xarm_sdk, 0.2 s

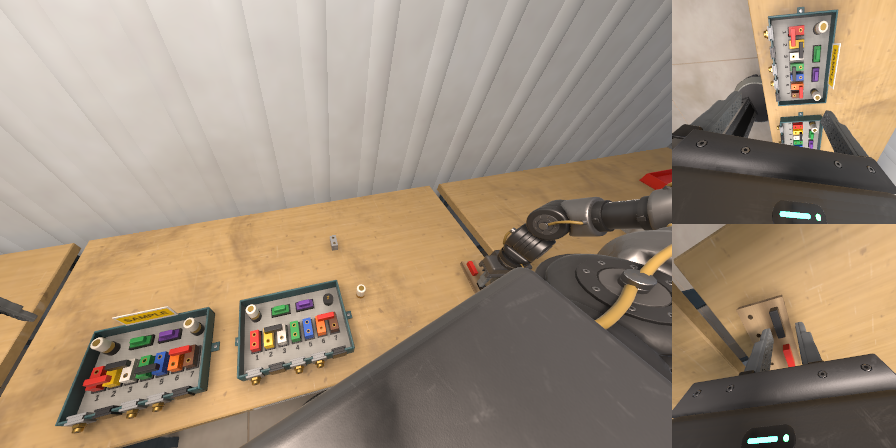R 200 -623 80, 1 1 -100, 43 90 1, 32. L 429 370 373, 0 0 -100, 84 -54 0, 110. Base. Head -28 49. Camera 118 -38 756, 58 -31 -75, -48 -88 0
right.set_servo_cartesian([199.6, -623.0, 80.1, 179.6, 0.1, 154.4])
right.set_gripper_position(246)
left.set_servo_cartesian([429.1, 370.0, 373.4, 180.0, 0.0, 57.3])
left.set_gripper_position(850)
base.move(0.0, 0.0, 0.0)
head.move(-28.5, 48.8)

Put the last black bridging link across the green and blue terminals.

right.set_servo_cartesian([197.6, -633.2, 67.9, 180.1, 0.1, 155.9])
left.set_servo_cartesian([429.9, 370.2, 372.8, 180.0, 0.0, 57.3])
